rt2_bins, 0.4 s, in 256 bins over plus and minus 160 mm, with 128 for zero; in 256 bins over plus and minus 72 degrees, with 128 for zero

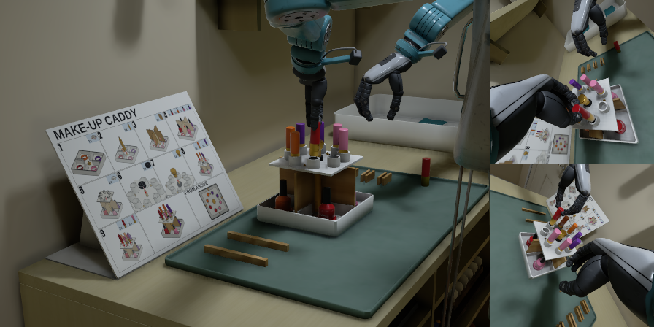R 371 -138 216, 1 1 -100, 83 56 1, 32, tips 15 23 124, 24 71 126, 7 70 126. L 434 54 233, 0 0 -100, -50 87 0, 12, tips 14 -35 125, 24 -64 126, 6 -60 125. Base. Camera -208 1301 562, 52 -80 -28, -84 -54 -2

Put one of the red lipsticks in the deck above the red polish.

0 106 49 93 127 128 104 169 128 128 128 128 128 128 128 128 128 129 127 128 128 128 128 255 129 128 129 128 129 128 128 128 128 128 128 128
